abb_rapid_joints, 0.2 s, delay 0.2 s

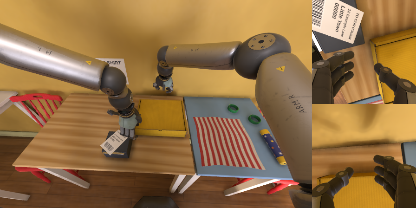R joints 107 3 -121 68 -56 2 -111, 738 -23 154, 47 0 -88, -1 -100 -1, 40, tips 0 -30 145, 23 27 147, 0 28 146, -23 28 146. L joints 124 26 -126 127 -56 6 -13, 443 117 138, 12 -4 -99, 94 -31 12, 39, tips 0 29 145, 23 -28 147, 0 -28 147, -23 -28 147. Torso joints 685. Base. Head 2 46. Camera 136 4 633, 69 2 -72, 3 -100 0
T_ROB_R: MoveAbsJ [107.5,3.1,-121.5,67.6,-56.3,1.8,-111.3], vmax, fine, tool0;
T_ROB_R: g_MoveTo 40.4;
T_ROB_R: Set_thumb [0.0,-30.0,145.0];
T_ROB_R: Set_index [23.0,27.4,146.8];
T_ROB_R: Set_middle [0.0,28.1,146.1];
T_ROB_R: Set_ring [-23.0,28.2,146.4];
T_ROB_L: MoveAbsJ [124.4,26.5,-125.9,127.1,-55.6,6.4,-13.3], vmax, fine, tool0;
T_ROB_L: g_MoveTo 39.3;
T_ROB_L: Set_thumb [0.0,29.2,145.0];
T_ROB_L: Set_index [23.0,-27.8,146.9];
T_ROB_L: Set_middle [0.0,-27.8,146.8];
T_ROB_L: Set_ring [-23.0,-28.0,146.6];
Set_torso [685.1];
Set_base [0.0,0.0,0.0];
Set_head [1.7,45.9];

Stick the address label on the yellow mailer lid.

T_ROB_R: MoveAbsJ [107.5,3.1,-121.4,67.5,-56.4,1.9,-111.4], vmax, fine, tool0;
T_ROB_R: g_MoveTo 40.9;
T_ROB_R: Set_thumb [0.0,-30.2,145.0];
T_ROB_R: Set_index [23.0,27.7,146.9];
T_ROB_R: Set_middle [0.0,28.4,146.2];
T_ROB_R: Set_ring [-23.0,28.2,146.3];
T_ROB_L: MoveAbsJ [123.8,37.1,-126.7,130.1,-60.7,8.9,-31.0], vmax, fine, tool0;
T_ROB_L: Set_index [23.0,-27.5,147.0];
T_ROB_L: Set_middle [0.0,-27.5,147.2];
T_ROB_L: Set_ring [-23.0,-27.7,146.5];
Set_torso [684.2];
Set_head [1.6,46.0];
